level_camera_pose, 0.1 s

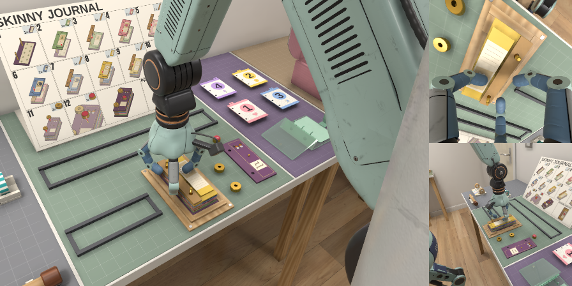R -47 543 533, 0 100 0, -80 0 -60, 47, tips 0 -32 132, 26 15 132, -27 16 132. Base. Camera 582, 5 64 77, 100 -7 0
R488636383500600500420500440047t500500500i500500500m500500500 B500500500

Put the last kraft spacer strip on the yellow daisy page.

R488633383500600500420500440054t500493506i505503505m496502505
